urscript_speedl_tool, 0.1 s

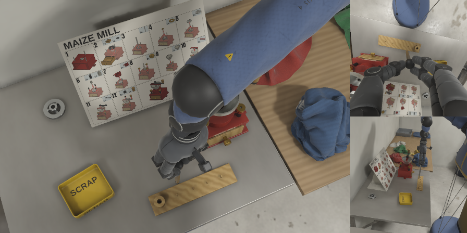R 0 957 294, -7 100 -6, -85 -9 -52, 11, tips 0 -18 176, 15 17 178, -15 14 177. Base. Camera 1213, -1 92 40, 100 1 0

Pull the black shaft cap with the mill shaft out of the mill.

speedl(in_tool([0.026, 0.046, 0.095, 0.00, -0.06, -0.03]), a=5)
rq_move(255)
set_thumb([0.000, 0.000, 0.000])
set_index([0.000, 0.000, 0.000])
set_middle([0.000, 0.000, 0.000])
set_base([0.000, 0.000, 0.00])
